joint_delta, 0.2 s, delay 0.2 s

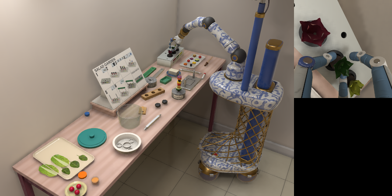R joints 12 54 -21 70 48 40 1, 716 -221 970, 49 4 -87, 51 -82 25, 33, tips 0 -24 147, 21 12 146, -22 13 147. Torso joints 590. Base. Camera -441 2019 2074, 45 -70 -55, -84 -54 0

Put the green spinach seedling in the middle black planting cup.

R503506505502504492494499i501500500m501499500 B500500500
